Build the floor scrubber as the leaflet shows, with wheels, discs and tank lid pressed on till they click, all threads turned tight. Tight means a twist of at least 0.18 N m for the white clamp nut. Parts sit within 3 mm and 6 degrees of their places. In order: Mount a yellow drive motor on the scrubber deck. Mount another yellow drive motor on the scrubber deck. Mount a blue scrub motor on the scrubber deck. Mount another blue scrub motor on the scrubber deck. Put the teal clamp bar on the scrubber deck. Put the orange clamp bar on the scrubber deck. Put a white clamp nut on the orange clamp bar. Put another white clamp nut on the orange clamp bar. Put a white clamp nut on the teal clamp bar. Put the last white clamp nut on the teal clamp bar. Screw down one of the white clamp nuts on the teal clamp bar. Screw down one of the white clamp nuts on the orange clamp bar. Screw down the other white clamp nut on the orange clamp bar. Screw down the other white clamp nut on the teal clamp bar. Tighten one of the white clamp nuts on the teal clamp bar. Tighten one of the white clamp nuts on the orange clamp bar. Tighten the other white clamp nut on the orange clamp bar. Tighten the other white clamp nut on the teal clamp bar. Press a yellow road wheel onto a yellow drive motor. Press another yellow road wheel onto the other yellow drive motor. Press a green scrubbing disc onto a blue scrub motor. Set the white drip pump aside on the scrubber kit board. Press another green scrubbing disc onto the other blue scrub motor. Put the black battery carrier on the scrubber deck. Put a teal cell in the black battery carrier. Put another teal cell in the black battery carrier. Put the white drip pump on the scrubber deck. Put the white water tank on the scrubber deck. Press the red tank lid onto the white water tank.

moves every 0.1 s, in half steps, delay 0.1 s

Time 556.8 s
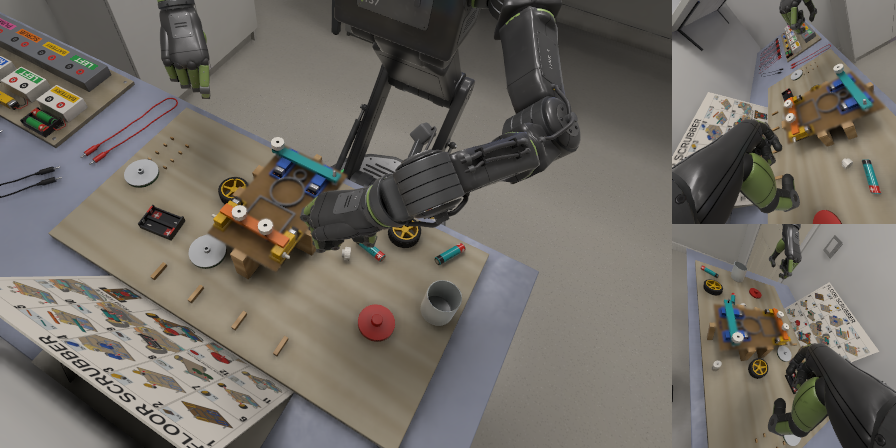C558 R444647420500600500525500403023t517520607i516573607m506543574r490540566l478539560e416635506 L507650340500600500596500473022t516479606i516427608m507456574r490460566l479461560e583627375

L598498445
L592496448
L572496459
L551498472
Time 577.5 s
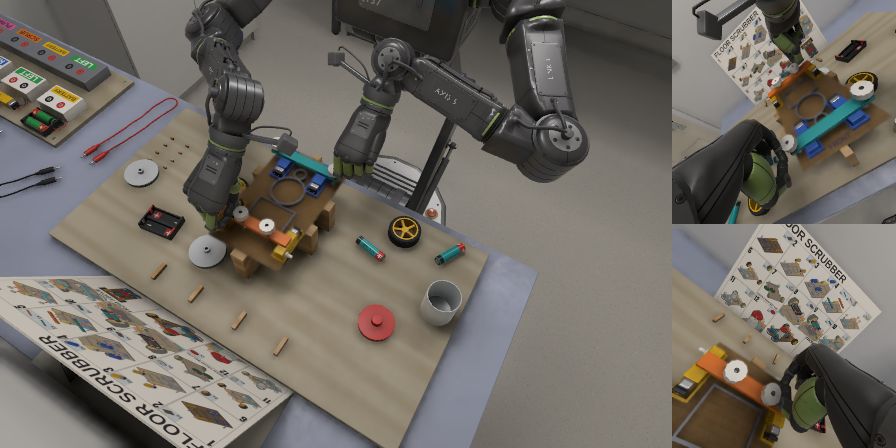C558 R458671362500600500449500414000t515542605i519551608m507545563r490543556l478542551e443642454 L510672390500600499551501586000t516459606i520450607m507455564r490457556l478459551e590637377

R526500561t503500500i501498499m500500499r500501499l501500499 L468496450t502498499i500501499m500499497r500499498
R503500521t503503498i501495497m500500502r500500502l501499501 L500496486t502497498m500500501r500500501l501500501
R474498475t503507496i502492495m500499503 L534496526t503493496i501505496r500501502l501501502
R458496448t502508496i501491495m500500501r500500501 L550498553t503491495i502508495e524500502
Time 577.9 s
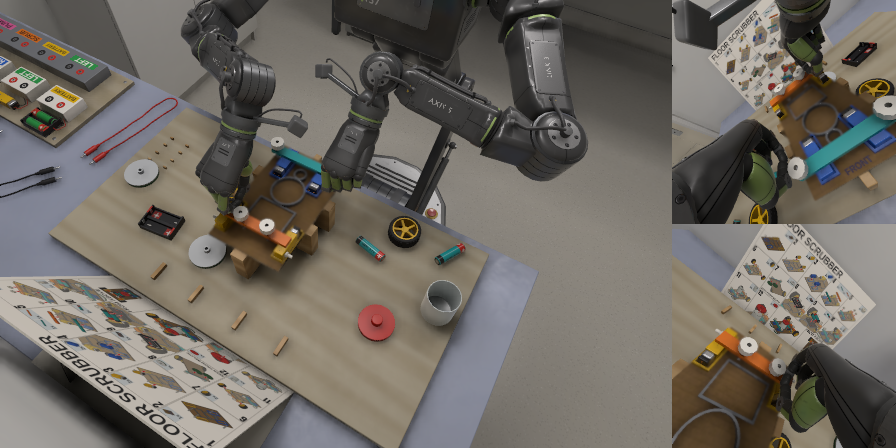C558 R460671370500600499449499414000t516541605i519551607m507545563r490543556l478541551e440646459 L506671383500600500551500586000t516460606i519449607m507455563r490457556l478458551e590636377

R468496462 L536498540t503490495
R488498488r499500499l500501499 L512498516m500500499r500499499l500499499
Ri501492494m500500499
R499496504t502504498i500497497m500501497r500501498l500501498 Lt503491495
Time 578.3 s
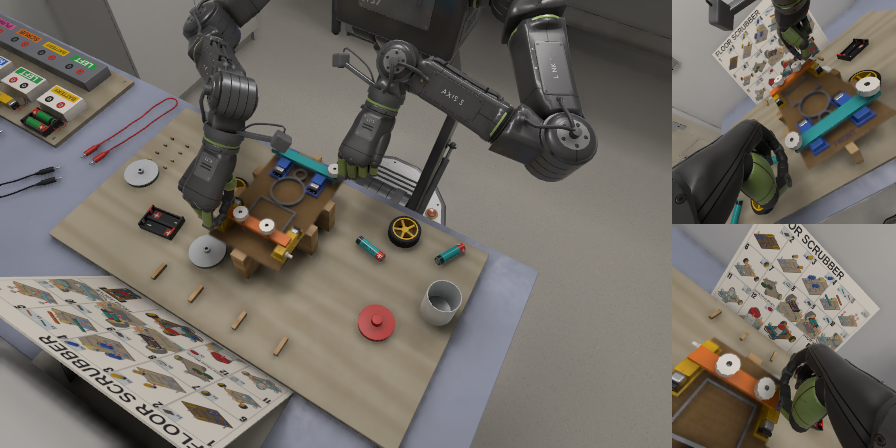C558 R455671363500600500450500414000t516541606i521550608m507545563r490543557l478542551e442643456 L513672390499600499551501586000t516459606i519449607m507455563r490457557l478458551e593636377

Rt502500499i500499499m500500499l500500499 Lt502496498i501504498m500499498r500499498l500499498
R502498500i500500499m500499502r500499501l501499502 L500498502t502499499i501501499m500500499r500500499l500500499
R514498490500498500500m500499504r500498503 L494498513500498500500m499501502r500501502l501501502
R526496490500496500500t501501500m500499504r500498504l501499503 L483498515t501499499i500500499m499501504r500502504l501502503
